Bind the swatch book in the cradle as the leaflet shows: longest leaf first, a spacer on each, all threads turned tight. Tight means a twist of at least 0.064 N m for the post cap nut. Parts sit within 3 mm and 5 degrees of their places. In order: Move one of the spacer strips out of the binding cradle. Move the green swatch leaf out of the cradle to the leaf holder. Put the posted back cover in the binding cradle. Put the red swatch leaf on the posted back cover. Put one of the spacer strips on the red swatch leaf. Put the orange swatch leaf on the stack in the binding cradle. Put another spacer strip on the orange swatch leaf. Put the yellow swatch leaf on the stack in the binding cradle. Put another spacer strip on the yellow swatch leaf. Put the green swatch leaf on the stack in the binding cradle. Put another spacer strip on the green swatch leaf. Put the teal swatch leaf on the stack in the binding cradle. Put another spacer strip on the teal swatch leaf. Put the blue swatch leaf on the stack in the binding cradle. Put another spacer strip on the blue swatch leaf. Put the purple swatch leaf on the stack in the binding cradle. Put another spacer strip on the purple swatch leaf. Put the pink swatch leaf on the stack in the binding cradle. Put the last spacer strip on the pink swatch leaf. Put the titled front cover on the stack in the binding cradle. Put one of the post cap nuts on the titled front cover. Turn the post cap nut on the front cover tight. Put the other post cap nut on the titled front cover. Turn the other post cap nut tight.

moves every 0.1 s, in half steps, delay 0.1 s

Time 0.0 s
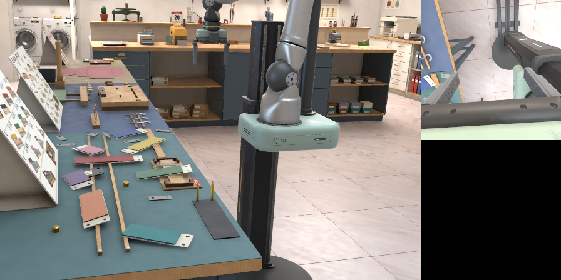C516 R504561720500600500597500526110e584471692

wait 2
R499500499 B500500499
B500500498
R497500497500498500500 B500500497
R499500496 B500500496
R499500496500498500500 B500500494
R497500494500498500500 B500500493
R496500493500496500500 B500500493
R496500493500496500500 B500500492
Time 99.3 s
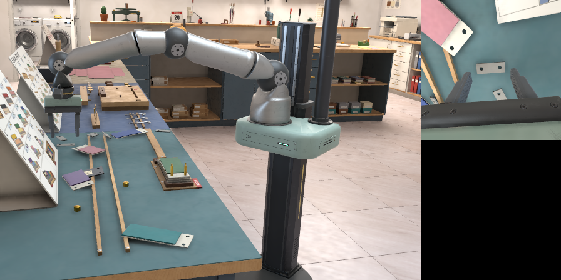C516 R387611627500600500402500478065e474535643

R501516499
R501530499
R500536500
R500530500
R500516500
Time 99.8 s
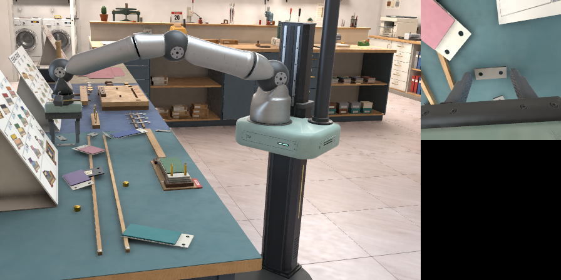C516 R387617627500600500402500478065e474537642

R500506500
hold
hold
R500500500500502500486
hold
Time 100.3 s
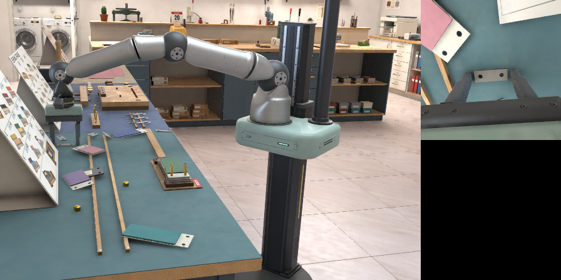C516 R387618627500600500402500479065e474538642

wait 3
R500500500500500500494
hold
hold
R504482496
R512464490
R540458466
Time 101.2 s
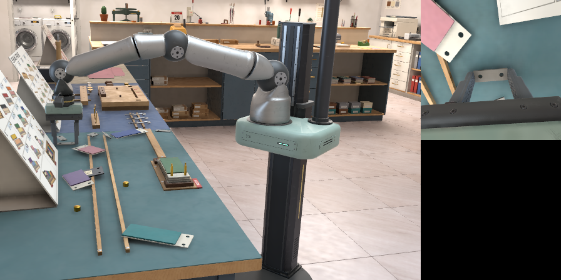C516 R388616626500600500402500479055e474537642

R569466444500498500500
R587474428
R593484423
R594488421
R596488422500498500500
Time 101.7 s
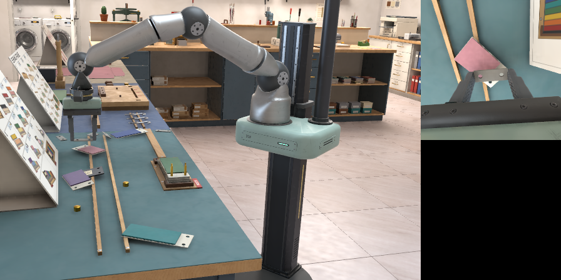C516 R409609608500600499402500478055e488518631

R596490422
R595490420
R595490420
R594490421500498497500
R594490421
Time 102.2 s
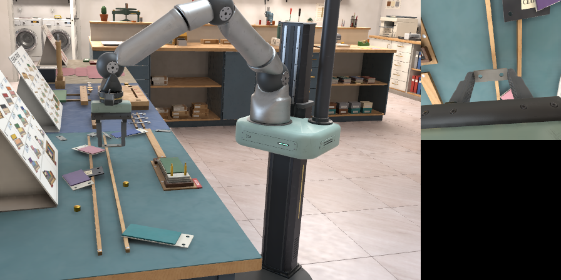C516 R435606586500600499403499477055e507506621

R594490421500498500500
R596490422
R594490421
R595490420499498499500
R595490420
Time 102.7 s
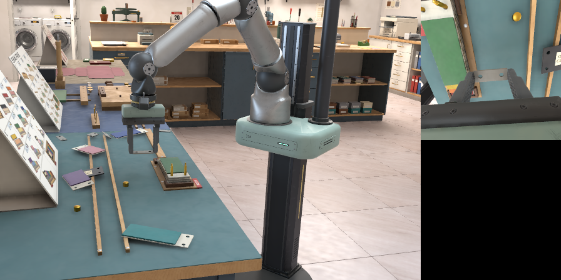C516 R461603564500600499403500476055e523502614

R591490424
R584492431500498500500
R564494447
R542496465
R519498483
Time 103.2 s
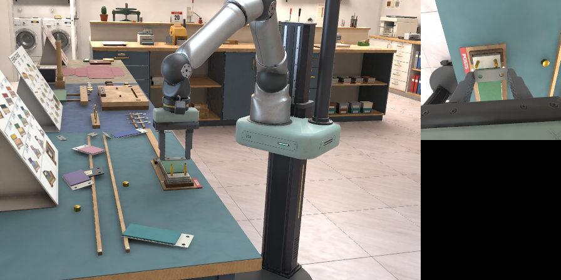C516 R483601546500600499403500475055e536502608

hold
R500500500
hold
R500502500
R500510500
R500520500
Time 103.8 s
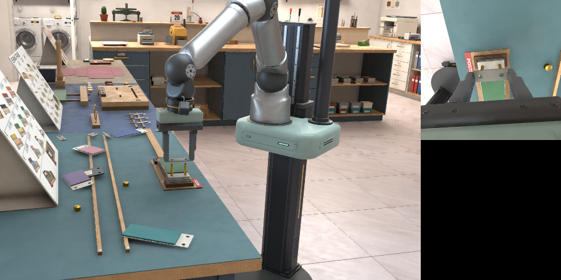C516 R484601545500600499403500475055e537502607

R500528500
R499532499
R499532499
R500530500
R500518500
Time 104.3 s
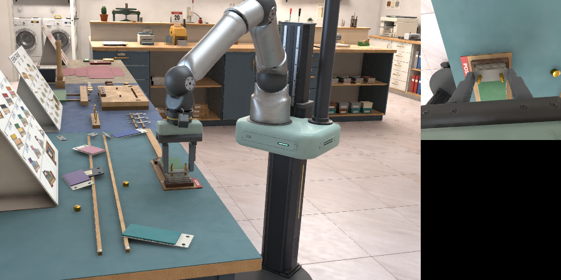C516 R484609545500600499403500475055e536505605

R500506500499500499510
hold
R501500501500500500500
hold
hold
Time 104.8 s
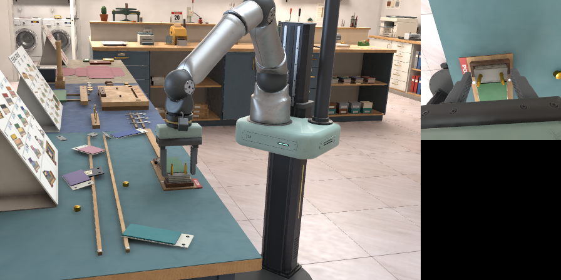C516 R484611545501600498403500475065e535506604

hold
R499480499
R501460490497502500500
R506454453489506500500
R510464411477510501500
R514490384472512501500
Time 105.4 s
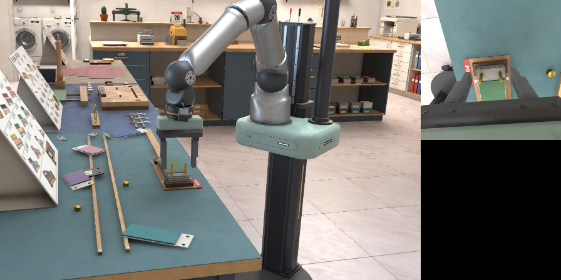C516 R485604540500600494403499477065e536504605

R515510371467516499460
R515520365466516498460
R513520364465516497460
R513518364463516498474
R515520365465514497500
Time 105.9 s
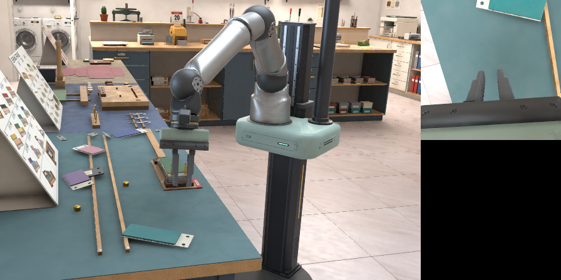C516 R488605506499594466400496491013e534517597

R515518368463512495500
R511516378466512495500
R509512406473510496500
R505508436482508496500
R502502469489504497500
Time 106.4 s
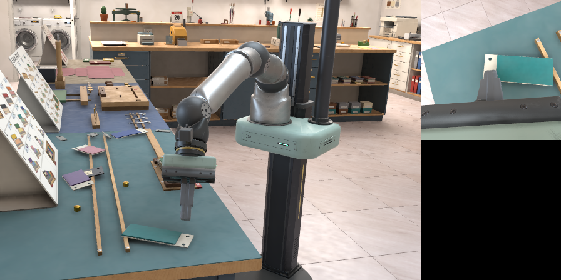C516 R492609473497580441400499504000e531542588

R500502489
hold
hold
hold
hold
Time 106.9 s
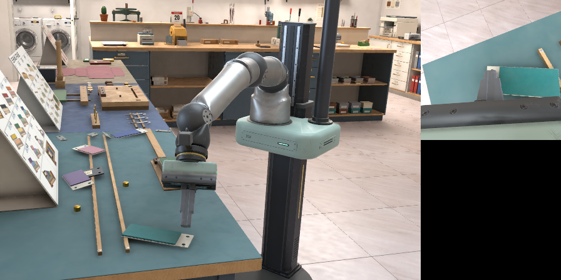C516 R492609469496578437400500506000e530547587

R500514500
R501524501
R500528503
R500524503
R500518500
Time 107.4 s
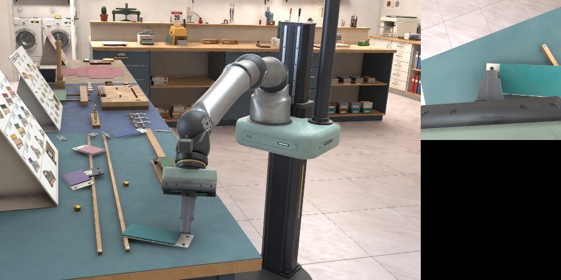C516 R492614469496578437400500506000e530548587

R501512499
R500506500
hold
hold
R502504507
R505504515
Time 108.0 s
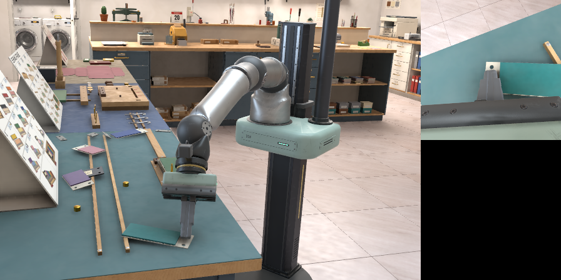C516 R492616469496577437400500506000e530549587

R506504522
R506506525
R508506527
R508506527
R509506531
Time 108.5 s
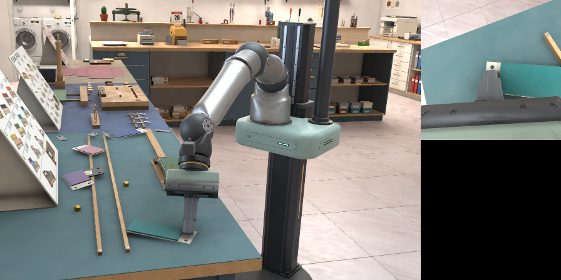C516 R494616474496577436400500506000e531539589

R511504538
R512504542
R513504545
R514504546
R514504546
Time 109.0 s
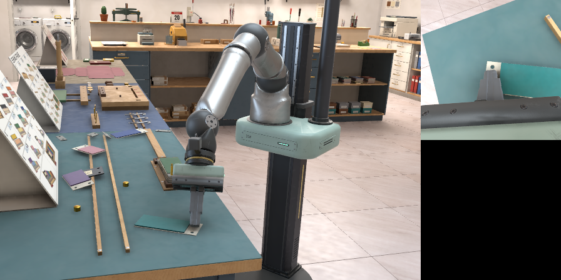C516 R497616484496577436400500506000e530526594

R514504546
R515504548
R515504548
R514504546
R513504545
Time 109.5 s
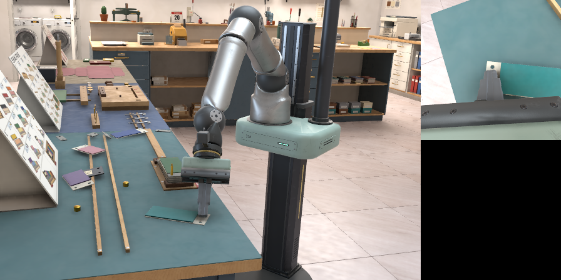C516 R501616497496577436400500506000e526515601

R514504543
R511504535
R508504524
R503504511
hold
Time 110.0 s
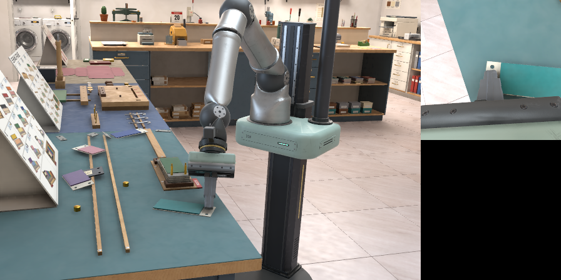C516 R504616506496577436400500506000e520509608

R499504501
hold
R499502501503500500500
R496488502504494504500
R494476500510486510540
R487474502522466523540e570490475
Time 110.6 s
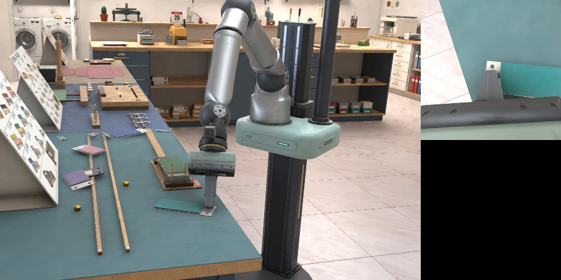C516 R504616507497578438400499504000e522508608

R484484502533446534540
R476494505541434536526
R476498505540428533500
R476500505540424527500
R478500506540424522500
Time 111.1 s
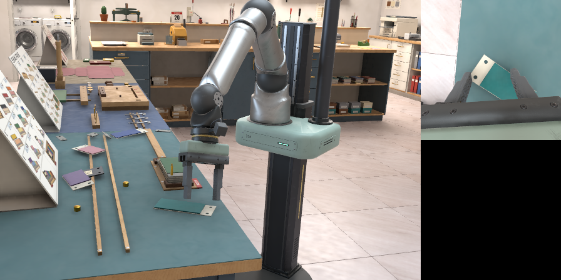C516 R499612508499593463416479451065e535512600

R478498506539424515500
R479496508537428510500
R483498506528446505500
R492500503518464501500
R496500502508482500500
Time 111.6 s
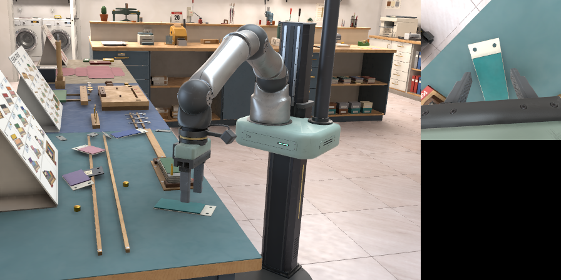C516 R494611510499600496468496405065e530530592

hold
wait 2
R500500500
hold
R500508500
R500524500
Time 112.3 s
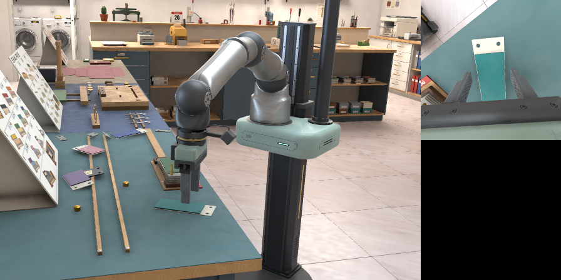C516 R493611510500600500476500403065e529533591

R500534500
R499534499
R500522500
R500510500
R500502500
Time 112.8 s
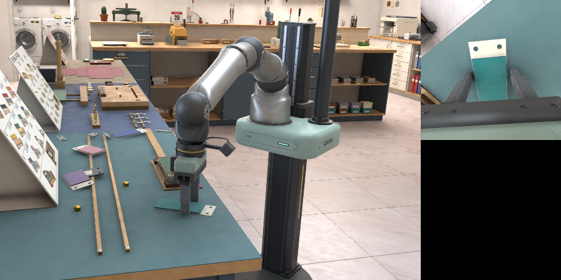C516 R493618510500600500476500403065e528536590

R500500500500500500486
hold
R500500500
hold
R500500500500500500495
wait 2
R500482500
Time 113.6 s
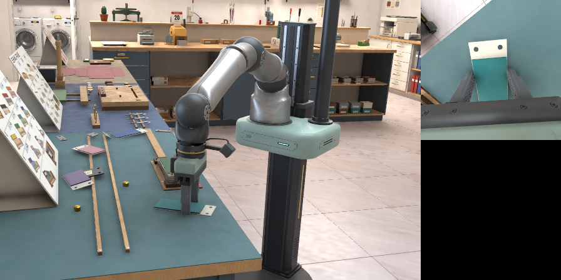C516 R493618510500600500476500403055e528537590

R499458501
R497428511500506500500
R492412529500518500500
R483432564500544500500
R474470600501568499500
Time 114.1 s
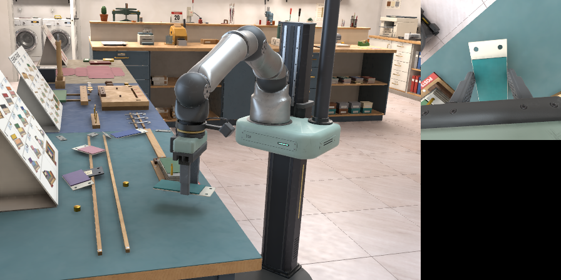C516 R492604513500600499470499405055e529527594

R471492618501578499500
R469498620501578501500
R471500615501576501500
R473500607501572499500
R480500583501556499500
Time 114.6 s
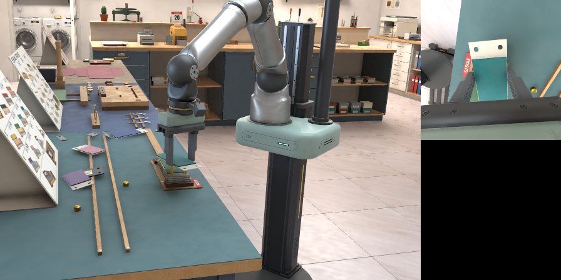C516 R485601543499600499415499447055e534502608

R486500553501536501500
R494500524501516501500
hold
hold
hold
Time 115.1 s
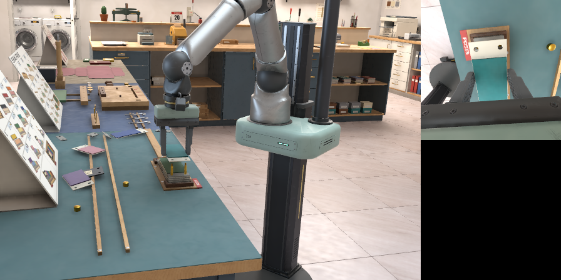C516 R481601556500600500403500475055e535496613

R500510500
R500520500
R500528500
R500532500
R500532500
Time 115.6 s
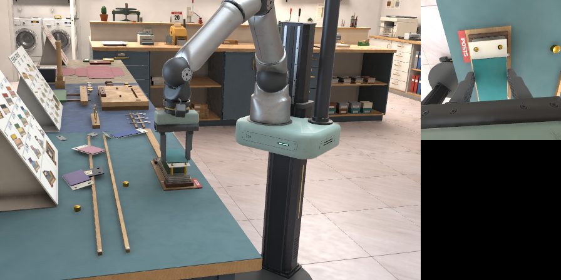C516 R481605556500600500403500474055e535498612

R500528500
R500516500
R500506500500500500510
hold
hold
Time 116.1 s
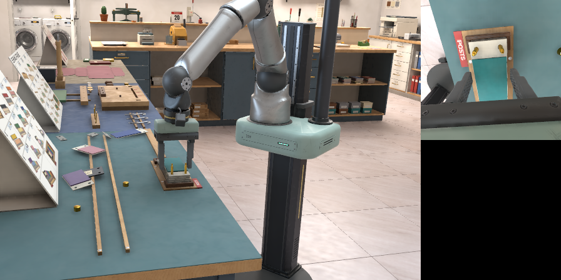C516 R481610556500600500403500475065e534501610

hold
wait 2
R495482509500504500500
R486470520499510501500
R466476553496522507500
R446490584495534511500
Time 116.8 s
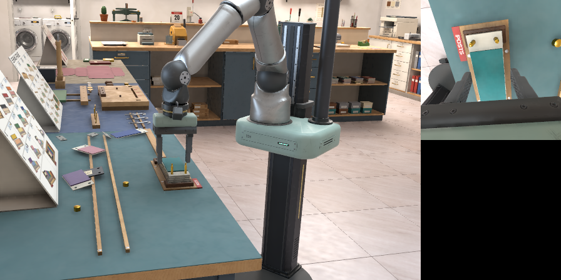C516 R479606559498600499402498480065e534498612

R433498602493540510500
R432504607492542512500
R432506607492544512500
R432506607490544510500
R431506608488542510500
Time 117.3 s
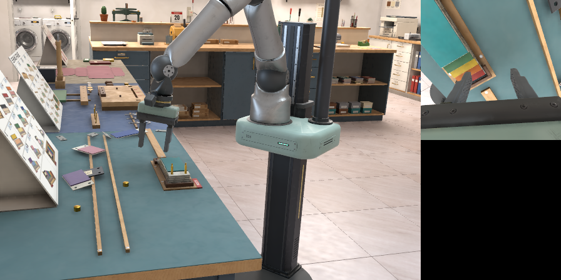C516 R461606588487599495403488520065e532491621

R431506608488542510500
R431506608488542510500
R432506607486542509500
R432504607483542509500
R432506607483540509500
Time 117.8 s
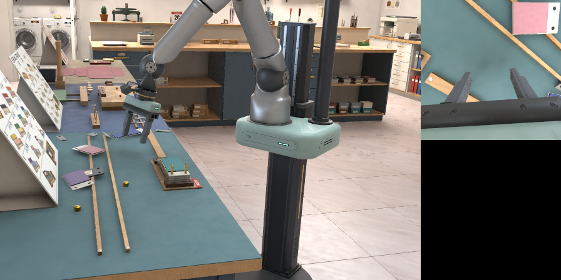C516 R442608618475596490420485559065e521488633

R432506607483540509500
R432506607482540508500
R433504602480540506500
R437504595480536506500e451506581
R454504575486526506500
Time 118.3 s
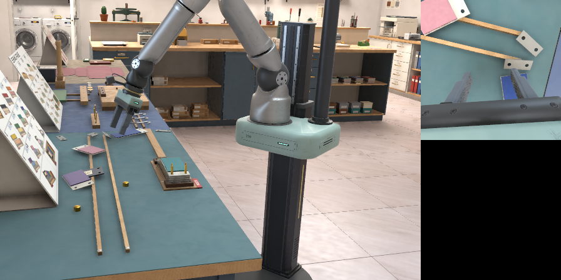C516 R424610647463592485449493586065e507488651

R470502549490518505500
R486500520
hold
R500500500
hold
R499502499499500501500
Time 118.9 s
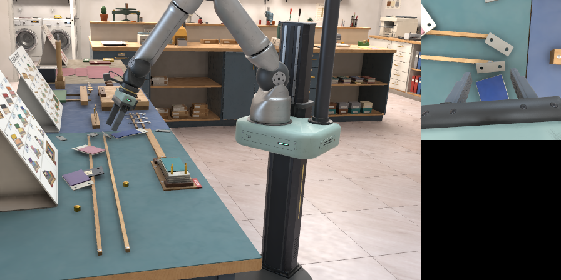C516 R418610656459590484459498591065e501489661

R497512497494500506500
R493522496489498512500e478508576
R490526499490496510500e473514584
R489526497496498507500e473518557
R490520493e481516526
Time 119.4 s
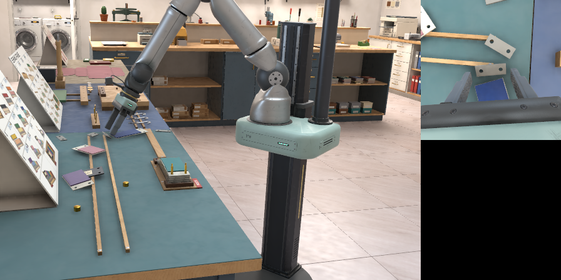C516 R417614656454586479458500591065e497491674

R496512496
hold
hold
R500498500500500500486
hold
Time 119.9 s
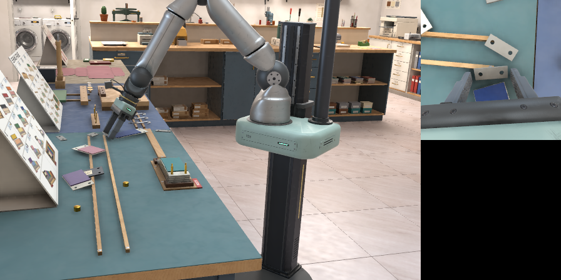C516 R416617655453585478458500591065e495493677

R500500500
hold
R500500500499500499495
R500500500
R500500500500500500500
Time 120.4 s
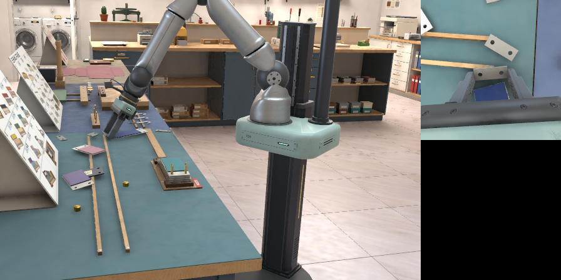C516 R416617655453585478458500591055e495493677

hold
R500500500
R500498500
R501484496501498501500
R505466489503496500500
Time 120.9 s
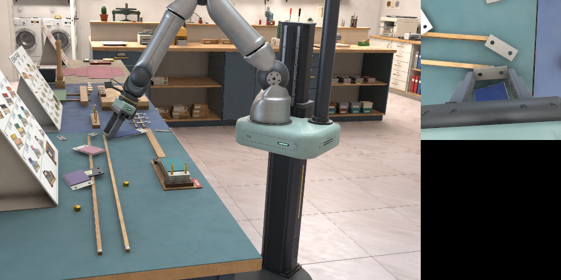C516 R416616655453585478458500591055e495493677

R526462458508486497500
R549468425518476495500
R563478405521470495500
R567486395522468494500
R568492393522466494500
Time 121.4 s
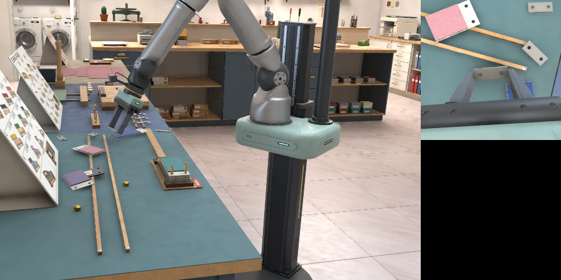C516 R427608637460589480441491580055e506486658

R568492393522464494500
R566492395521464492500
R566492392520462491500
R568492391517462491500
R568492393517462491500
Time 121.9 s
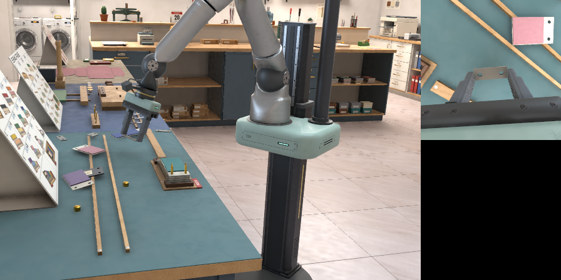C516 R445606608472595487416482552055e523487632

R568492393515462493500
R568492393514462491500
R568492393512462490500
R568490393511462488500
R568490393511462488500
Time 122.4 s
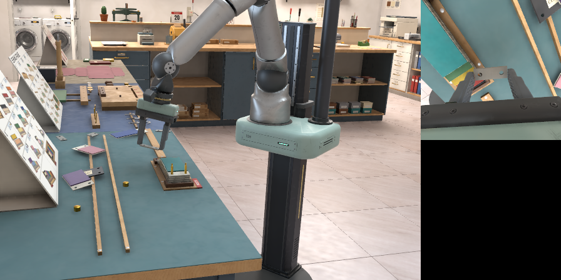C516 R464603578484598492402486516055e535491619

R567490395511462488500e509526467
R565492396510462487500
R562492402507464487500
R550494424505472491500
R533496451503482494500
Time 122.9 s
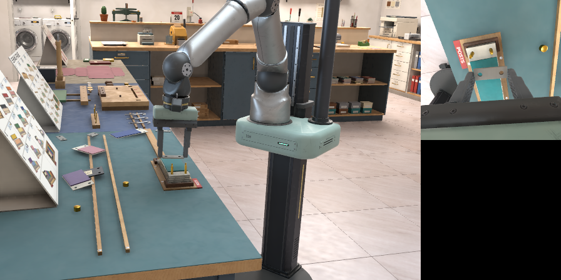C516 R481601550497600498402497481055e538499610

R515498476500490497500
hold
hold
hold
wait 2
R500508500501500499500
